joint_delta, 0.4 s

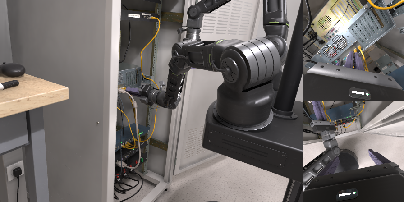R joints 4 6 -4 116 -23 57 5, 428 -299 888, 0 0 -100, 0 -100 0, 110. L joints -34 100 0 60 37 -71 94, 694 -170 734, 100 0 -4, -3 -59 -81, 8. Torso joints 477. Camera -50 819 1111, 49 -81 -33, -84 -54 8

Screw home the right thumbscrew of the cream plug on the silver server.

L496507492486507505461492
